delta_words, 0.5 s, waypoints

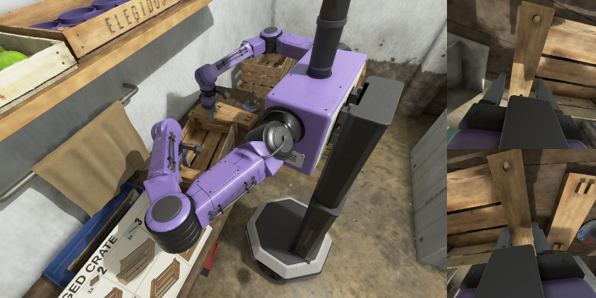R -116 663 822, 0 100 0, 31 0 95, 43. L -224 663 496, 0 100 0, 30 0 95, 64. Base. Camera 1628, -7 74 67, 100 10 0

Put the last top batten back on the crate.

R up 9 tipaway 0 open 21 L up 9 tipaway 0 B500500500
